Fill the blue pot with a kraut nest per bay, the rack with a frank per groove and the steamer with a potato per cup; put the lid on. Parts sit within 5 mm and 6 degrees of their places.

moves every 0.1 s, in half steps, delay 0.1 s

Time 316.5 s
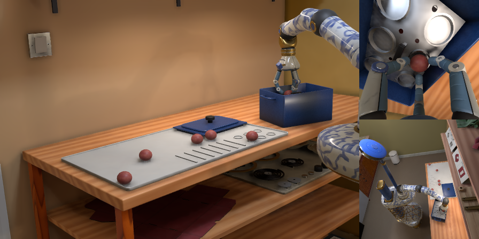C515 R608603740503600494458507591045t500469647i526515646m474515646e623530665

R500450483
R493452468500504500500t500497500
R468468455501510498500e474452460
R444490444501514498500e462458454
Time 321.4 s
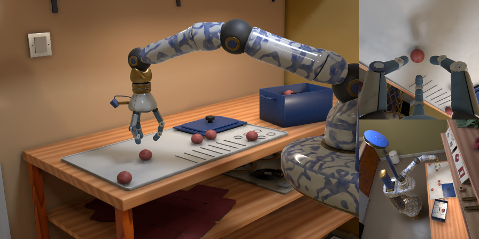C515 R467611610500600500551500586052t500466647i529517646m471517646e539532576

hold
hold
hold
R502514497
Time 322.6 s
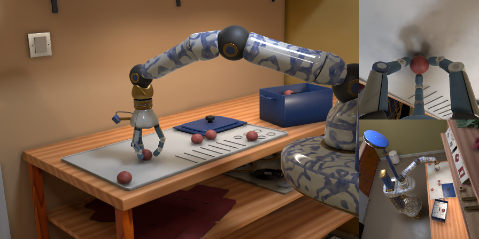C515 R467624609500600500551500586044t500471647i526515646m474515646e537536576

Rt500499500i501500500m504498500
Rm504498500
Rt500509497i491494496m508495496
Rt500517494i480488491m518490491
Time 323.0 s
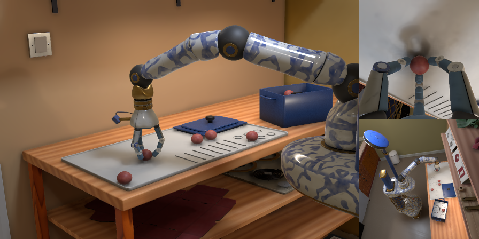C515 R467624609500600500551500586040t500471647i526515647m478513647e537536576

Rt500523490i472484485m525485485
R502496501t500516494i480489491m517490491
R503480502t500515494i482490492m516490492
R510460507
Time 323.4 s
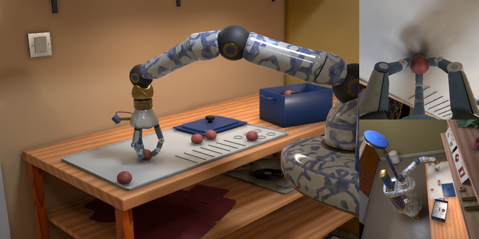C515 R467624609500600500551500586035t500474646i523514646m480512646e537536576

R534450524
R561452545
R580462561i481488491m518490490
R586472565501502498500t500518492i479487489m520489488
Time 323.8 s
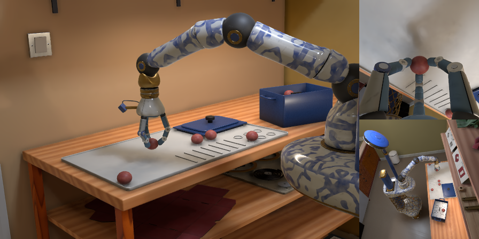C515 R474615615499600500551500586035t500474646i523514646m480512646e542526577

R587476564t500520491i476485487m523487487
R589478565501502498500t500521490i475485486m523487486
R591478566
R589478565500502500500t500518492i478487489m520488489
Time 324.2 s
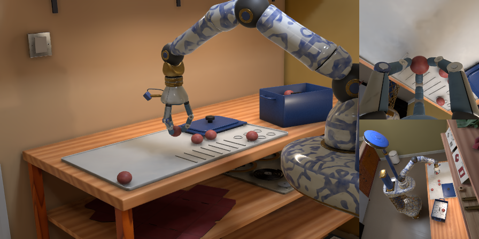C515 R494609629499600501552499586034t500475646i523514646m480512645e551514581

R586478565t500516494i480488491m518489491
R586478565501502498500t500514495i482489492m516491492
R587478564
R589478565501502498500t500514494
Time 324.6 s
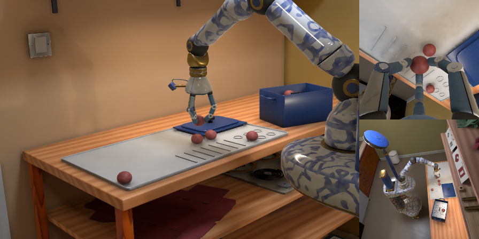C515 R513604643499600502553499585035t500475646i523514646m480512646e561506587

R589478565
R587478564502502501500
R587478564
R589478565
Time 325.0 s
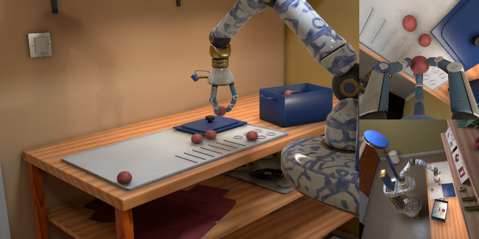C515 R533600658498600503554499584035t500475646i523514646m480512645e569502593

R589480565501502498500
R586478565
R588478566503502500500e524504532
R589478565
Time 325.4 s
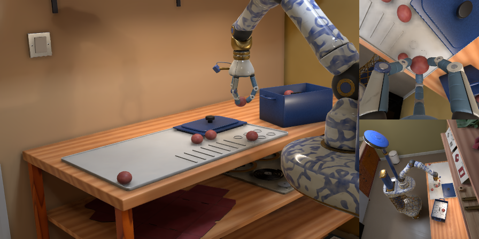C515 R552595672498600503554498584035t500475646i523514646m480512645e577501599

R587480564
R589484565500502500500
R589488565
R589490565503502500500
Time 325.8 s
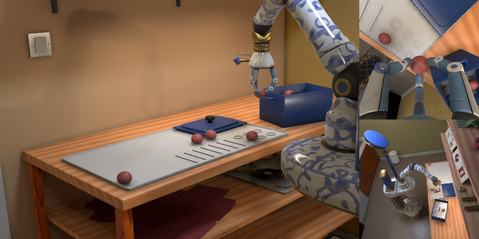C515 R572591686498600504555498583035t500475646i523514646m480512645e584503608

R588492566
R588496566
R589498565502502501500
R589498565i481490491m515491492
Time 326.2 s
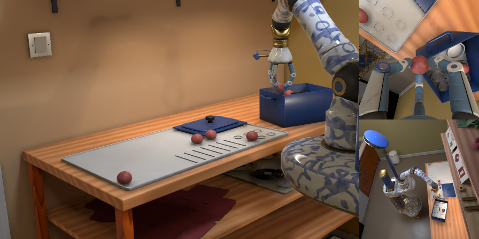C515 R592589701498600505556497583035t500475646i523514646m480512645e592509619

R587498564t500515493i480489490m517490491
R581500559503502500500t500517493i478487489m519488490
R561500545t500515494i480488491m517490492
R540498530t500517493i478487489m519488490
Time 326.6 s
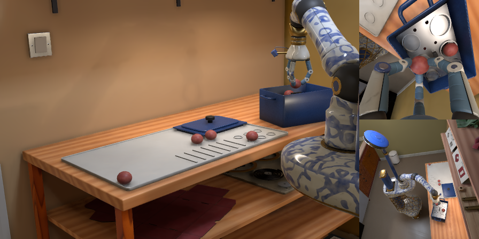C515 R611589715497600505558497582034t500475646i523514646m480512646e603521631

R519498515t500516493i480488490m518490490
Rt500514495i482489492m516491492
hold
R500500500
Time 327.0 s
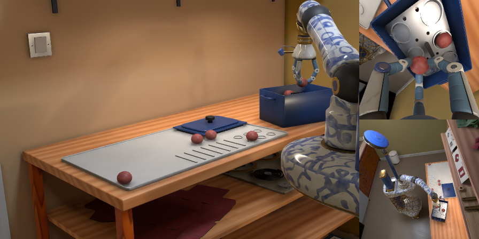C515 R617589719497600506558497582034t500475646i523514646m480512646e608526635

R500502500
R502514497
R503528495
R505542493
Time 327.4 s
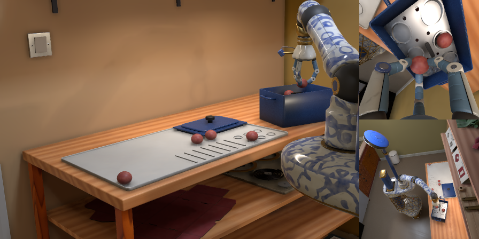C515 R617590719497600506558496582034t500475646i523514646m480512646e608526635

R506550492
R502540494
R500524497t500512495i486491493m514493494
R500512500t500504498i495497498m505498498
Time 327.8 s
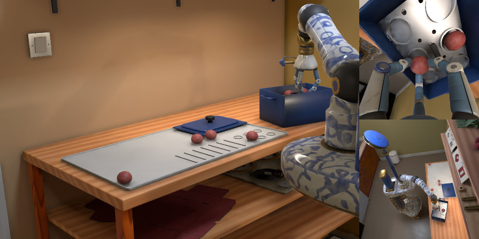C515 R618599718497600506558496582034t500475646i523514646m480512646e607526634

Rt500499500i501500500m499500500
Rt500499500i501501500m499500500
Rt500498500i502501500m498501500
Rt500496500i503501500m495503500
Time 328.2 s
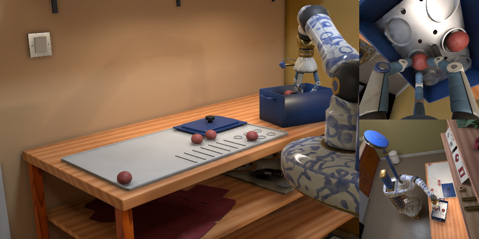C515 R618601718497600506558496582035t500474646i523514646m480512646e606526635

Rt500496500
Rm496502501
hold
hold
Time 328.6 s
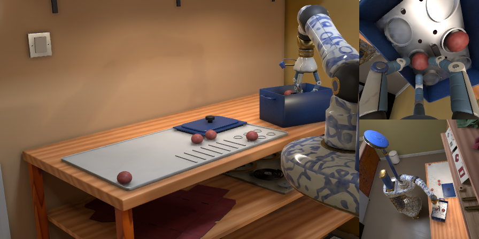C515 R618601718497600506558496582044t500470646i526515646m475515646e606526635

R500480500
R497460500t500496501i503501501m497502500
R488456504
R474464502t500497500m497502500
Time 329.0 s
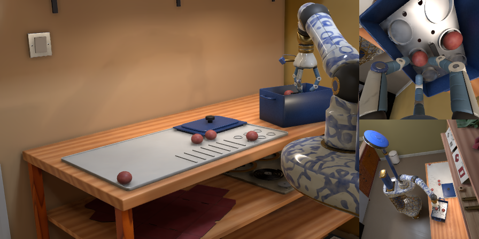C515 R617595718497600506558496581048t500468647i527516647m473516647e607525634

R457482477i502501500
R442494447499498502500
R430498429497498500500e446438445
R425500423e445442439
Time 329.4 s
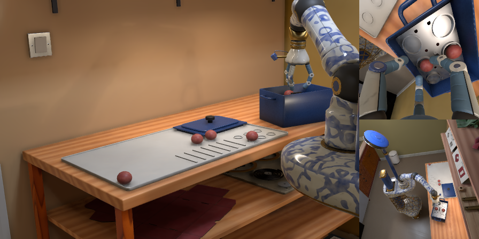C515 R606592710497600506557497582052t500466646i529517647m471517647e601518629

R423500422497500500500
R423500419
R421502421497498500500
R421504421
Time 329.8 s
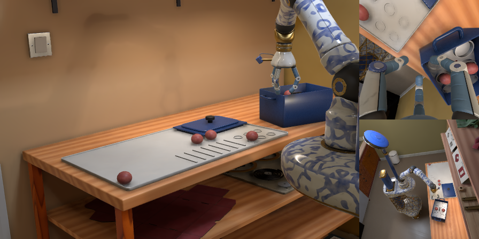C515 R589593693497600505557498582052t500466646i530517647m470517647e591506615

R423506422497498500500
R423506422
R420508422496500499500
R422510423
